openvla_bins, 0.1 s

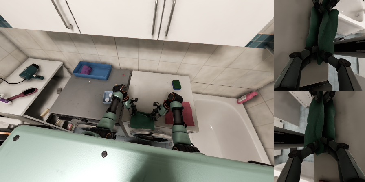R 119 203 764, -53 65 54, 14 -56 81, 2, tips 0 -8 144, 12 9 147, -12 12 145. L -20 174 783, 41 78 48, -13 57 -81, 3, tips 0 9 144, 12 -10 146, -12 -12 145. Base. Head 9 57. Camera 1642, 0 -54 -84

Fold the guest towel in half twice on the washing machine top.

128 127 131 130 129 126 0 128 128 128 128 128 128 128 128 128 129 123 132 130 127 128 0 128 128 128 128 128 128 128 128 128 128 128 128 128 128
